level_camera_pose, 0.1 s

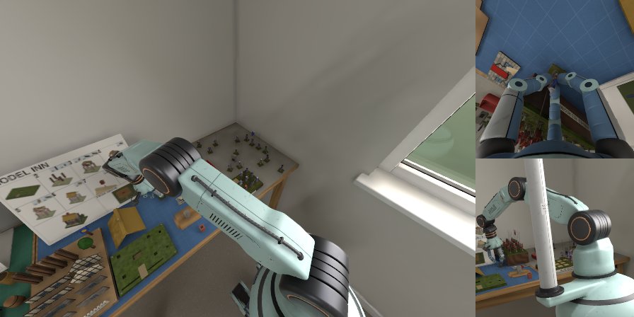R -377 664 409, 16 98 13, -83 6 56, 11, tips 0 -14 147, 12 6 147, -12 7 147. Base. Head -41 46. Camera 698, 0 72 70, 100 0 0
R406666352516598513417506556011t500500500i500500500m500500500 B500500500 E500500

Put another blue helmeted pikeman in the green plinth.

R406666352516598513417506556000t500505500i495497500m505497500
